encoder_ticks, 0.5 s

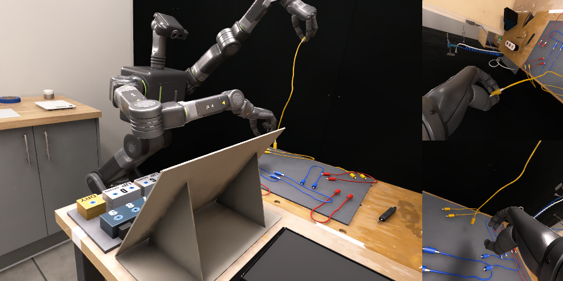R joints 87 35 -77 100 70 -39 17, 555 14 1019, 26 34 -91, 54 72 42, 34, tips 15 22 124, 23 71 125, 6 71 125, -10 40 67, -21 39 60. L joints 136 -1 -70 14 59 -93 -23, 612 185 1396, 20 50 -85, -93 38 0, 9, tips 15 -34 124, 24 -57 126, 6 -58 125, -10 -42 56, -22 -42 51. Torso joints 257. Base. Camera 809 -953 1292, -43 85 -32, 88 47 8
3034,2445,1174,3185,2843,1602,2244,34,15,22,124,23,71,125,6,71,125,-10,40,67,-21,39,60,3595,2034,1257,2208,2724,994,1782,9,15,-34,124,24,-57,126,6,-58,125,-10,-42,56,-22,-42,51,257,0,0,2048

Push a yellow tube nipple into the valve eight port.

3034,2445,1174,3185,2843,1602,2244,34,15,22,124,23,71,125,6,72,125,-10,40,66,-20,39,60,3596,2033,1257,2206,2725,994,1782,0,15,-48,120,22,-49,123,6,-53,123,-10,-42,57,-21,-41,52,257,0,0,2048
